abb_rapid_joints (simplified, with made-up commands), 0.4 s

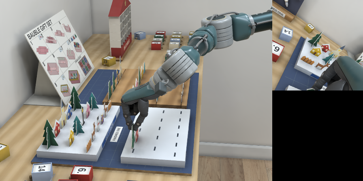R joints 83 -15 -89 58 38 -85 88, 629 227 114, 12 -2 -99, 97 -22 12, 0, tips 16 39 124, 18 50 125, 6 45 63, -10 43 56, -22 41 51. Torso joints 670. Base. Camera 498 1237 654, 11 -91 -39, -99 -11 -2
MoveAbsJ [82.6,-14.6,-89.4,57.7,38.5,-85.0,88.2], v10, fine, tool0;
g_MoveTo 0.0;
Set_thumb [16.1,38.7,124.0];
Set_index [17.6,50.4,125.3];
Set_middle [6.4,44.9,62.8];
Set_ring [-10.1,42.7,56.0];
Set_little [-21.8,41.4,50.7];
Set_torso [669.7];
Set_base [0.0,0.0,0.0];

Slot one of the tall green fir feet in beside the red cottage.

MoveAbsJ [82.5,-14.2,-89.4,58.0,38.4,-84.9,88.2], v10, fine, tool0;
g_MoveTo 0.2;
Set_thumb [18.4,49.6,120.2];
Set_index [18.3,40.8,121.9];
Set_ring [-10.6,42.2,56.4];
Set_little [-21.4,41.4,50.7];
